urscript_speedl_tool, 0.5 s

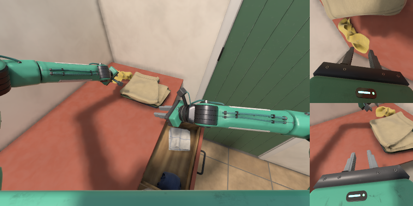R 21 449 348, -73 50 46, 53 0 84, 33. L -281 516 688, -6 68 73, -68 51 -53, 43. Base. Head 0 48. Camera 1443, 0 75 67, 100 0 0

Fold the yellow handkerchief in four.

speedl(in_tool([0.000, 0.000, 0.000, 0.00, 0.00, 0.00]), a=5) # right
rq_move(178) # right
speedl(in_tool([-0.002, -0.032, 0.033, 0.01, 0.01, 0.63]), a=5) # left
rq_move(163) # left
set_base([0.000, 0.000, 0.000])
set_head([0.00, 0.00])
